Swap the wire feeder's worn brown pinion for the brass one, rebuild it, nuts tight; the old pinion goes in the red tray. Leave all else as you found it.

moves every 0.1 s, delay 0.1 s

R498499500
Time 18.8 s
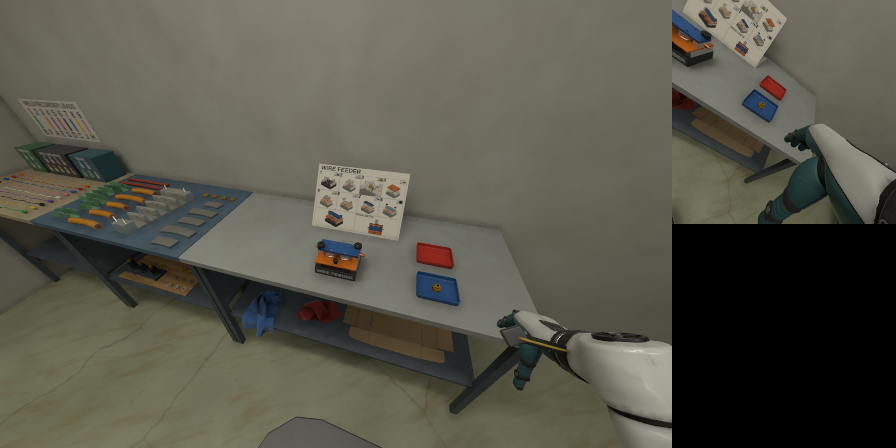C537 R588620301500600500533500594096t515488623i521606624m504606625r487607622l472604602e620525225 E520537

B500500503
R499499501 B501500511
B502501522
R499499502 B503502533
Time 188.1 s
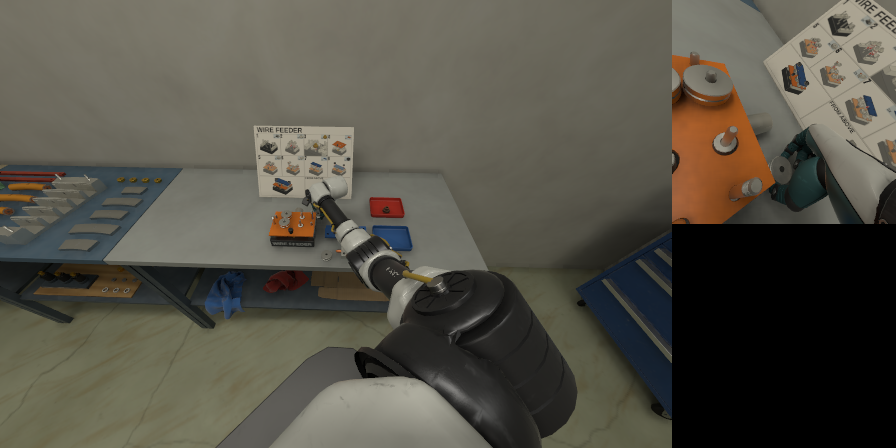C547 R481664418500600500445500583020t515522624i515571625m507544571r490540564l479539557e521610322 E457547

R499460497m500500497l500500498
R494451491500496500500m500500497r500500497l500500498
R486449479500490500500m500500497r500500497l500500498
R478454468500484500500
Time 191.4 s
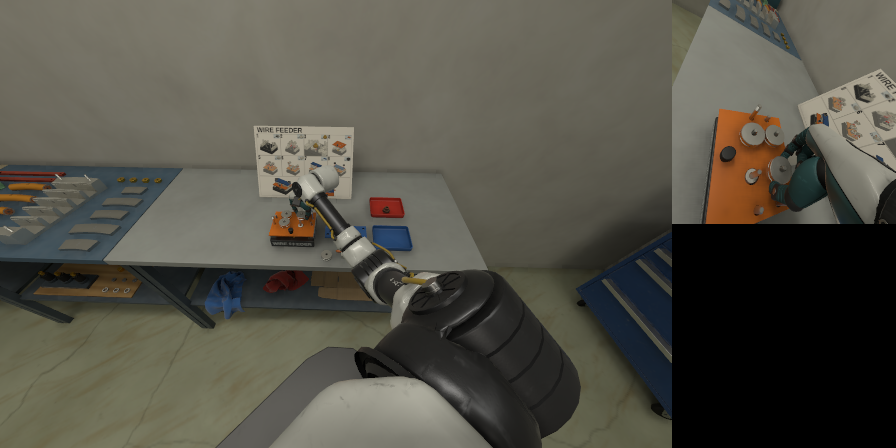C547 R468647399500600500420500560021t515522624i515571626m507545563r490543556l478542551e524616316 E457547

R500494499t500496500i501504500
R500488499t500496500
R501481497
R504480491500501500500t500499500i499501499m500499505r500498504l501498503
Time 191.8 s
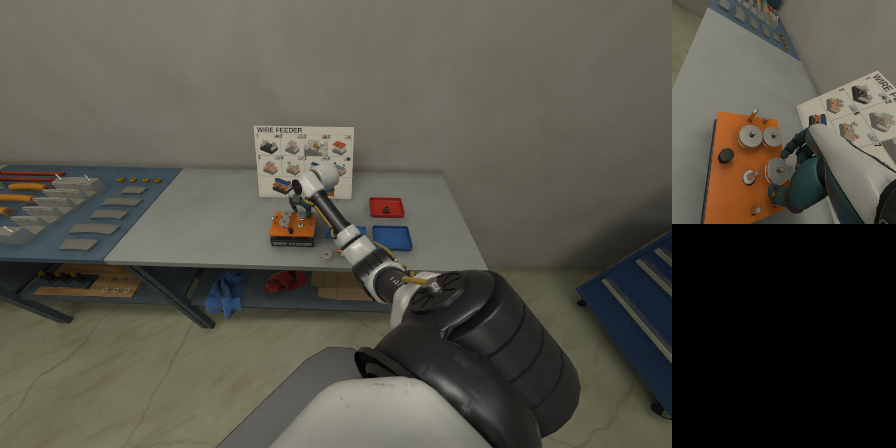C547 R468644399500600500420500560027t515518624i516575626m507545563r490543556l478542551e524616317 E457547

R510483483500504500500m500498507r500499503l500499503
R520490470500509500500m500498507r500498506l500499504
R530497458500512500500m500500506r500499504l500499502
R535510449499514500500r500500504l500500502
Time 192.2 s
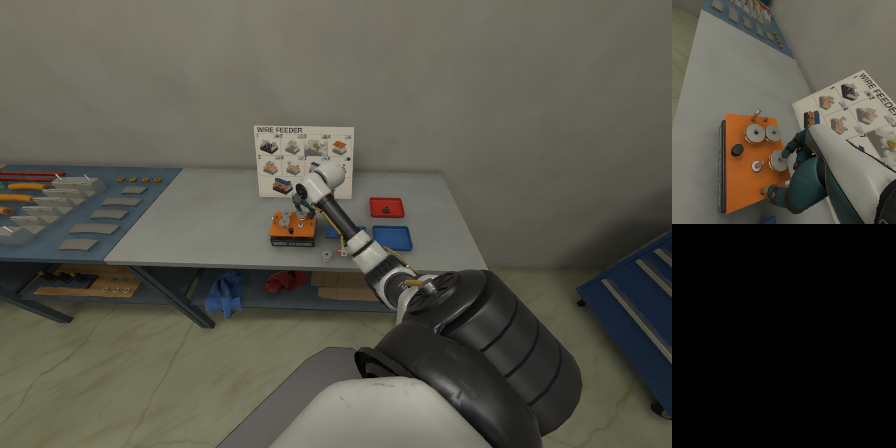C547 R474639390500600501426499567027t515518624i515576625m507543571r490541561l478541555e532618314 E457547

R537521446499515500500r500500502l500500502
R532533452499514500500m500500501r500500502
R525538461500512500500r500500502l500500502
R516532475500507499500r500500502
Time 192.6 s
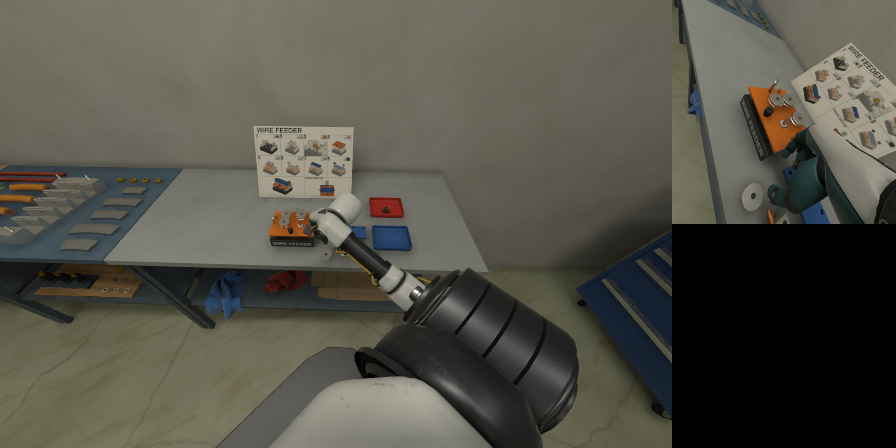C547 R488649371499600501441499581027t515517624i515576625m507543574r490541564l478540557e553624298 E457547

R507520487499503499500r500499501l501500501
R502509496r500499501
Rl501499501
R499499500500500500500
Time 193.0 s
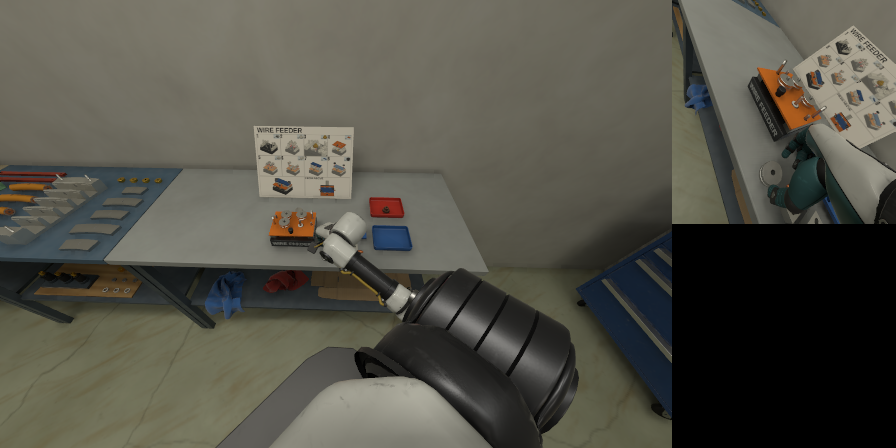C547 R491657366500600500445500583027t515517624i515576625m507543574r490540566l479540559e558627288 E457547

hold
R499499499
R499501499
R499505499
R499510499
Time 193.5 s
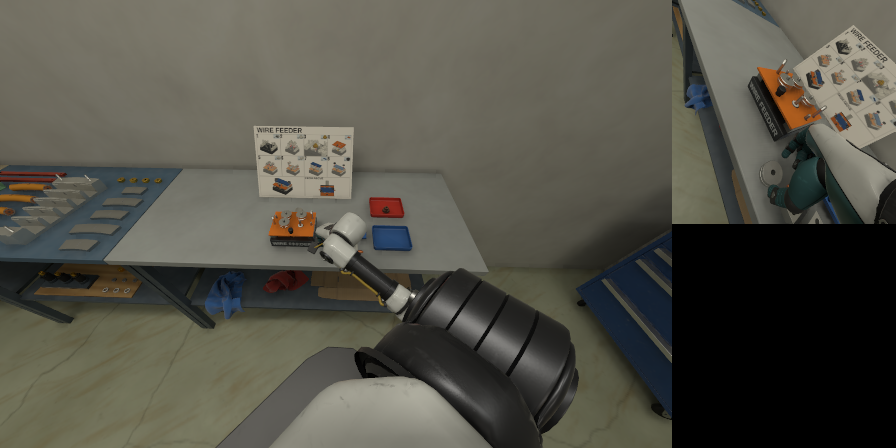C547 R491657366500600500445500583027t515517624i515576625m507543574r490540566l479539559e558627288 E457547

R500515500
R499514500
R499511499
R499505499
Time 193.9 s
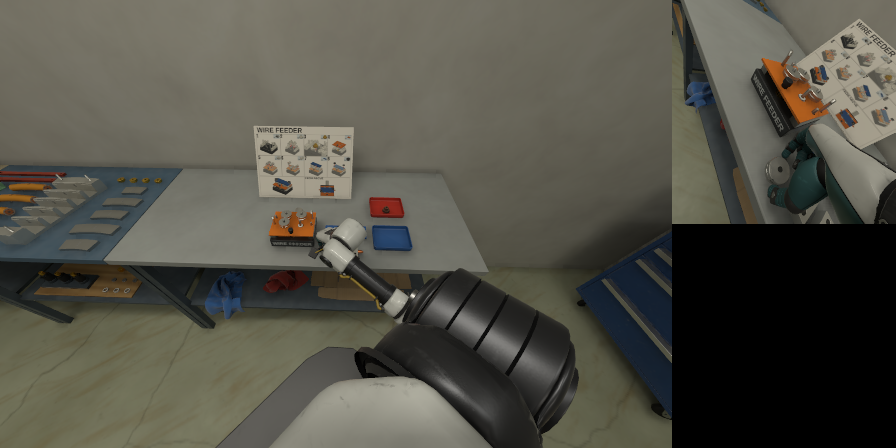C547 R491663366500600500445500583027t515517624i515576625m507543574r490540566l479539559e556628285 E457547

hold
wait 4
R499499501
hold
hold
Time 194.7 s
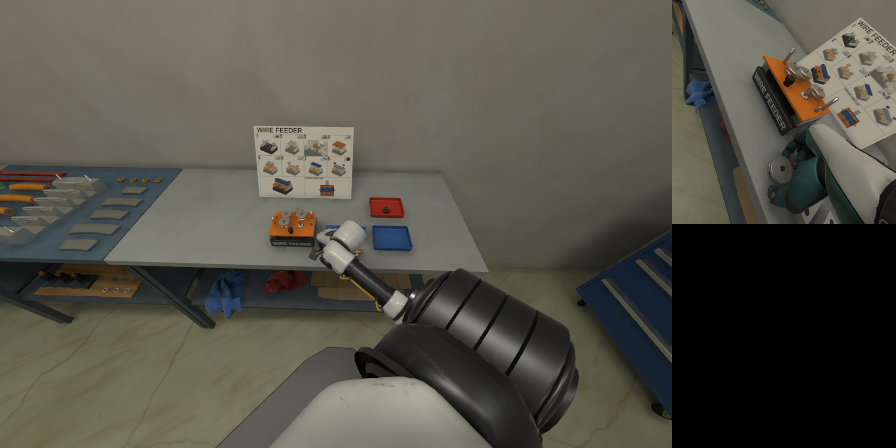C547 R491665366500600500445500583027t515517624i515576625m507543574r490540566l479539559e556628285 E457547

hold
Rt500505500i500496500
hold
Rt500505500i500496500
Rt500504500i500499500
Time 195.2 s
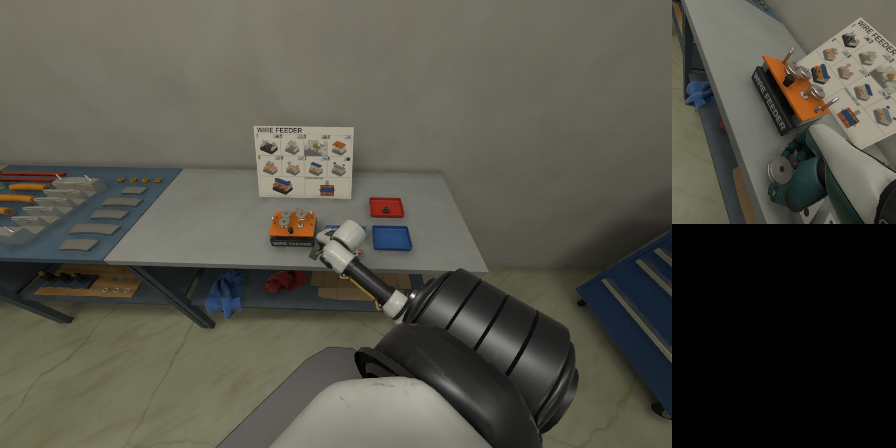C547 R491665366500600500445500583022t515521624i515573625m507543574r490540566l479539559e556628285 E457547

Ri501496499r500500499
Rt500509498i501490498m500500497r500500497l500500498
Rt501513497i502486497
Rm500500497r500500497l501500497
R499495499t501514497i501486497m500500497r500500497
